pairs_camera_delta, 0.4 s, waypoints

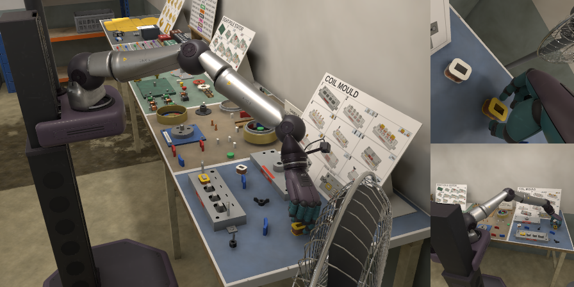R 213 200 1076, -15 91 39, 37 42 -83, 22, tips 15 21 124, 15 73 125, 7 44 74, -10 40 66, -21 39 59. Base. Camera 706, -4 -89 -46

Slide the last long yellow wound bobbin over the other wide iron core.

position x=+0 y=+2 z=+1 rotation rx=+0.0 ry=+0.1 rz=-0.1 grip=-4 thumb thumb_x=+0 thumb_y=+4 thumb_z=+0 index index_x=+0 index_y=-4 index_z=+0 middle middle_x=+0 middle_y=-1 middle_z=-1 ring ring_x=+0 ring_y=+0 ring_z=+0 little little_x=+1 little_y=+0 little_z=-1 | base forward=+0 left=+0 turn_left=+0.0
